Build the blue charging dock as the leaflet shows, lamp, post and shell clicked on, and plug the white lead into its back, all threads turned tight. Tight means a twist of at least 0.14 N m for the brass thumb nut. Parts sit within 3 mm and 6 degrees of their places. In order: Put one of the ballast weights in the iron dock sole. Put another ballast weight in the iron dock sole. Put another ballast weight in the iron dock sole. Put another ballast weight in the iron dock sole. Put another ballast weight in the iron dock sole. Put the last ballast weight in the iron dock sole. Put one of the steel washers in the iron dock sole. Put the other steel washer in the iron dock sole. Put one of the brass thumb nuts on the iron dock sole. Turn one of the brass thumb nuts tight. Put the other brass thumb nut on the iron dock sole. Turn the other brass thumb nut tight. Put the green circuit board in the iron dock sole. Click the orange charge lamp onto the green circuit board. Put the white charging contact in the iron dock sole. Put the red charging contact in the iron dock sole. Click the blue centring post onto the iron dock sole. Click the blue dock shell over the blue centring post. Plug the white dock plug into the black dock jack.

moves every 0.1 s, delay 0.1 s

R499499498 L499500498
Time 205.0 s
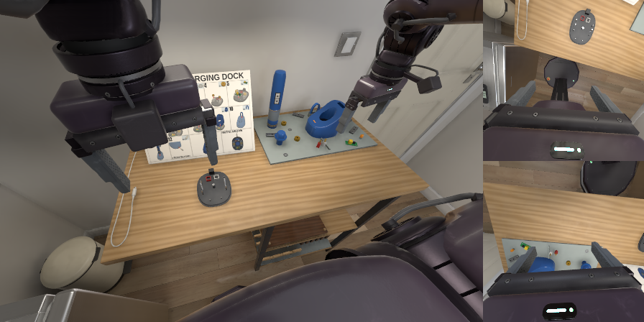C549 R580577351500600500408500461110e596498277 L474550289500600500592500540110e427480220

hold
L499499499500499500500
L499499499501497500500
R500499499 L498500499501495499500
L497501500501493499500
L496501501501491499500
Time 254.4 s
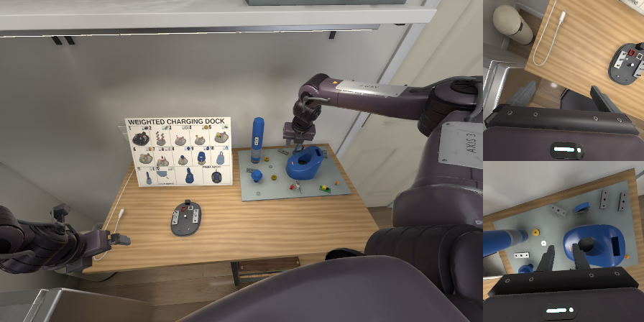C549 R557632390503597523599500488035e595542315 L402637287490597522592500540110e371542213

R546500523503502499500
R546503522503502499500
R546509519503502499500
R546514516504503499500
R545520513504504499500
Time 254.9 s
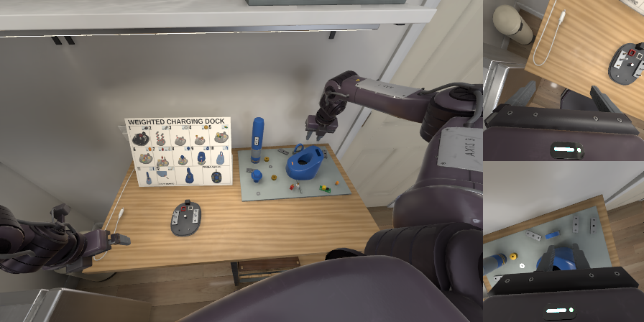C549 R583634403504596527599500484035e596545314 L402637287490597522592500540110e371542213

R543525509503504499500e494520506
R539531507503504499500
R534534506503503500500
R523531504503502500500
R511526501
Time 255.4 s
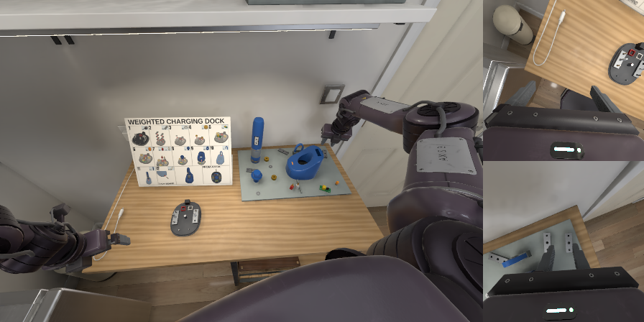C549 R606649409507594532597500477035e593555317 L402637287490597522592500540110e371542213

R503516499
R500508499
hold
hold
hold
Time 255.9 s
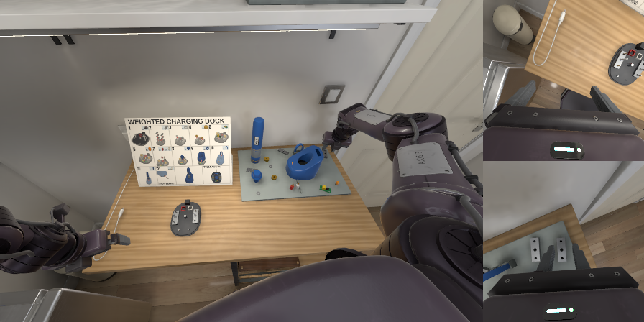C549 R609658410508594533597500477035e590561319 L402637286490597522592500540110e371542213

hold
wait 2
R497498497
R496498496
hold
hold
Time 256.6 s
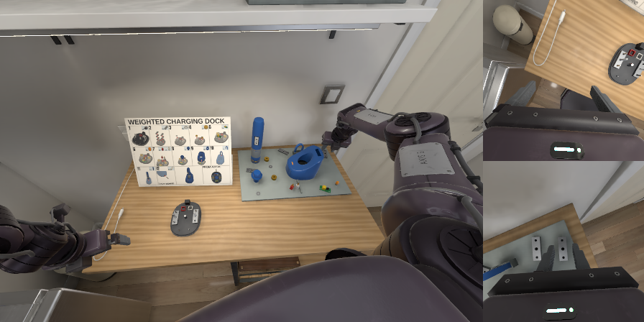C549 R608658410508594533597500477035e590561318 L402637286490597522592500540110e371542213

hold
R498506498500501500500
R498513498
R498514498
R499510498
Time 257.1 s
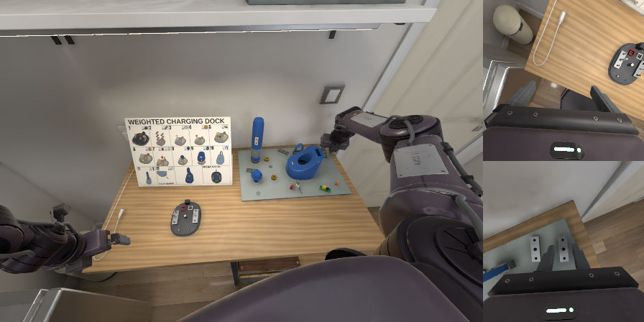C549 R608662410508594533597500476035e589563319 L402637287490597522592500540110e371542213

R499504498
hold
hold
R500498498500500500465
hold
hold
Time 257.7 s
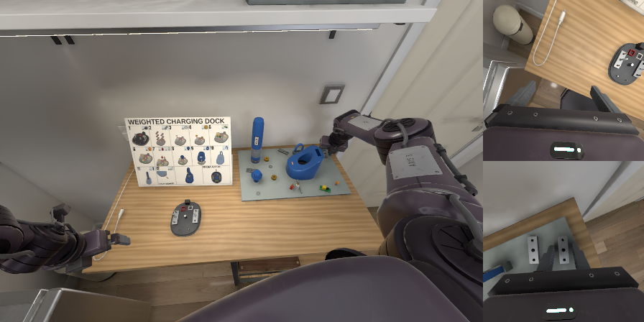C549 R608664410508594533597500476035e587565320 L402637286490597522592500540110e371542213

hold
hold
hold
hold
hold
R499493498
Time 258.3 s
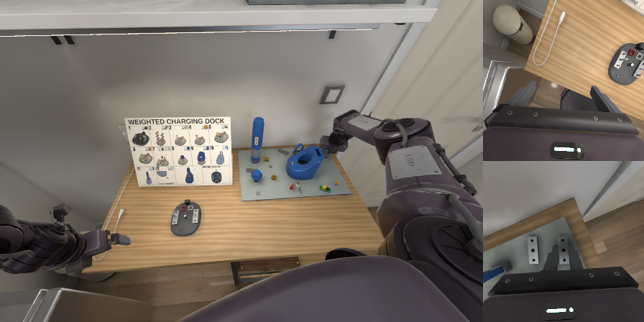C549 R608664410508594533597500476019e587565320 L402637286490597522592500540110e371542213

R499486498
R498473497
R494461496500499500500
R487453493500498500500
R480452491500497500500
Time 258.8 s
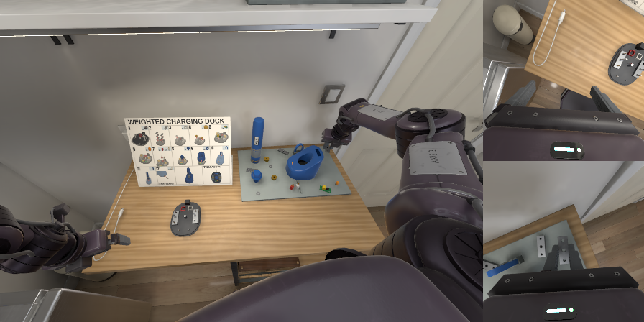C549 R606651409508594533597500477019e593558317 L402637286490597522592500540110e371542212

R471456488500495500500
R463463485500494500500
R458470482499494500500
R455477480499495500500e504490495
R452484479500496500500
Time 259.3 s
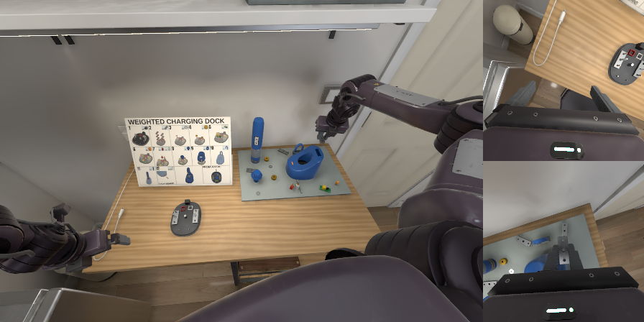C549 R588631402505594534599500486019e603548309 L402637287490597522592500540110e371542213

R451489477500497500500
R451492476
R451493476500498500500
R451496475
R452498475
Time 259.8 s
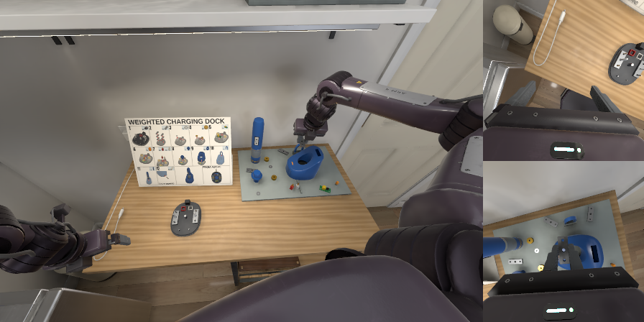C549 R561626390504594535600500491019e603546308 L402637287490597522592500540110e371542213

R452499475499499500500e483492515
R452499475e479490517
R452500475500499500500
R452502475
R453503475500499501500
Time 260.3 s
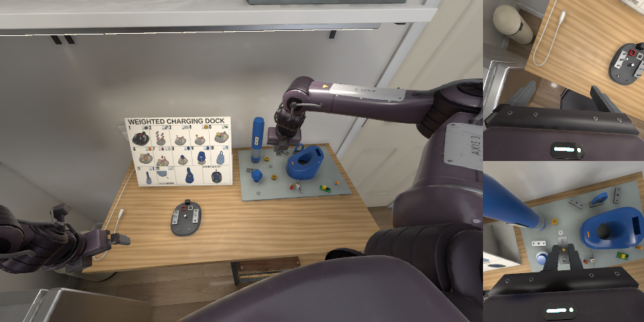C549 R534626377503594534600499492019e595543315 L402637287490597522592500540110e372542213

R453504475500498501500
R453505474500498500500
R453506474500498500500e461496518
R454507474500498500500e459497516
R454508475500498500500e454495514
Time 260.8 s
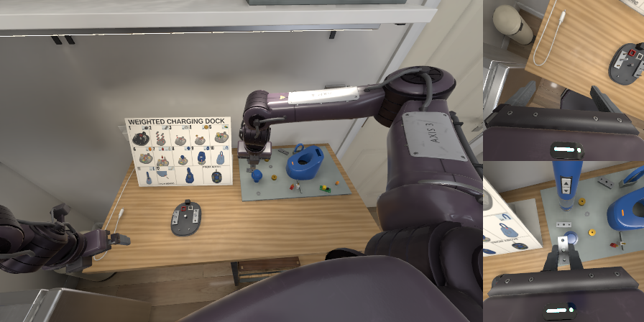C549 R508630363502594534600500495019e578542325 L402637287490597522592500540110e372542213

R454510475500498501500e450495511
R455511475500497501500e451499508
R456511474499497500500e452505505
R455510474500497500500e451507502
R455509474500497500500e449500497
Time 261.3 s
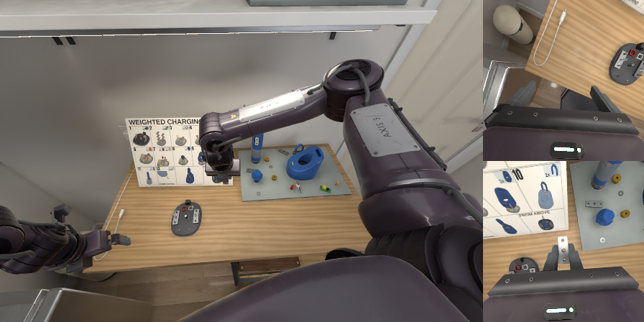C549 R482636349501594534600499500019e552541330 L402638286490597522592500540110e372542213

R455508474500498501500e449499493
R455507475500498501500e451504490
R455506474500498500500
R455505475500498500500
R456506475500498501500
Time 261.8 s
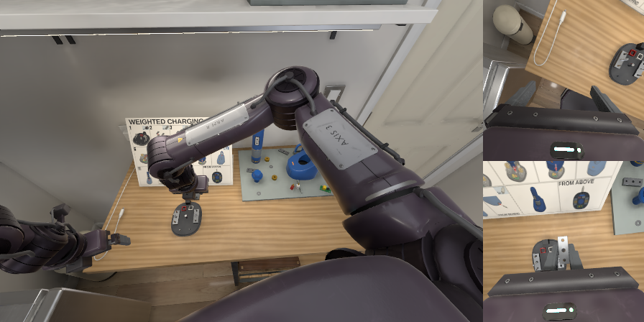C549 R456641335499594534600499504019e524543326 L402638287490597523592500540110e372542213

R457511476501498501500
R460516477501498501500
R472521483
R486522491500499500500
R497516497
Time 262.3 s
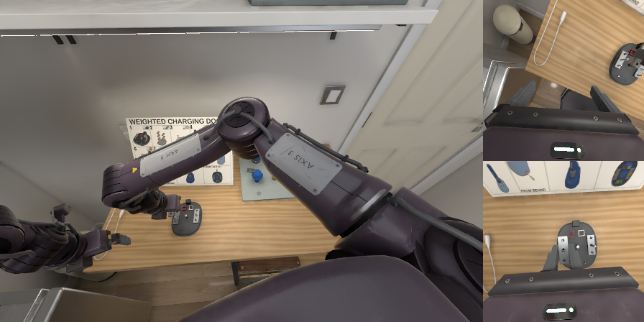C549 R436650325498594534600499507019e504551315 L402638287491597523592500540110e373542214

R501509500
hold
R502500499
hold
hold
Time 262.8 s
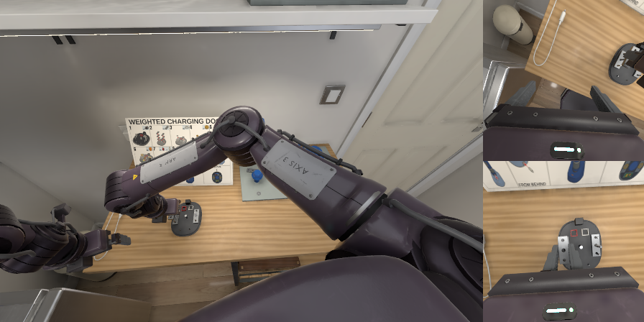C549 R435654324498594534600499507019e501555313 L402638287490597522592500540110e372542213

hold
hold
R503499500
R504500501
R504500501
R503499500
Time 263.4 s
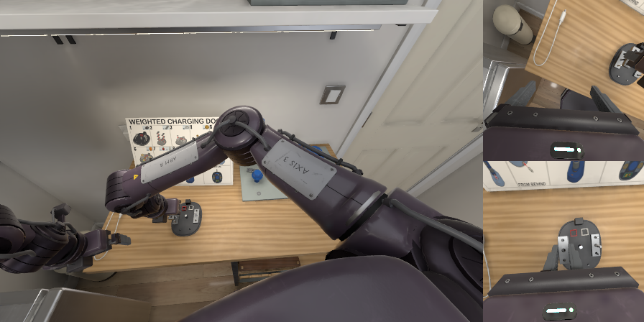C549 R436654324498594534600499507019e502555314 L402638287490597523592500540110e372542213

hold
hold
R502501497500500501500
R502503496
hold
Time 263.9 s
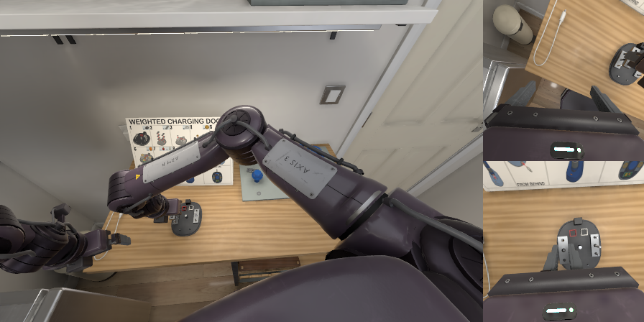C549 R436655324498594534600500507019e502555314 L402638287491597523592500540110e373542213

R501501499
hold
hold
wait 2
R501498500
R501500500500500501500
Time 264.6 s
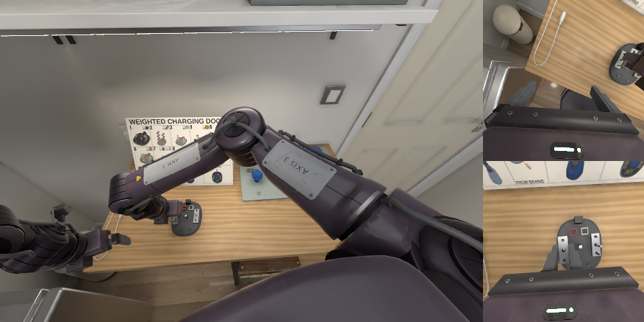C549 R436655324497594534600500507019e502556314 L402638287490597523592500540110e372542213

R501503499
R502503499
hold
hold
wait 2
R502503500
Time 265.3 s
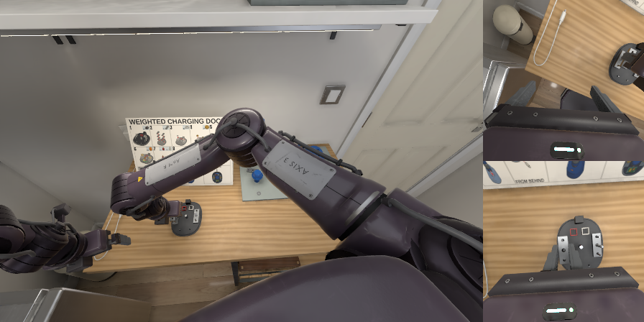C549 R436656324497594534600501507019e502556314 L402638287490597523592500540110e372542213

R501507500
R501510499
R501511499
R501509499
R501506499
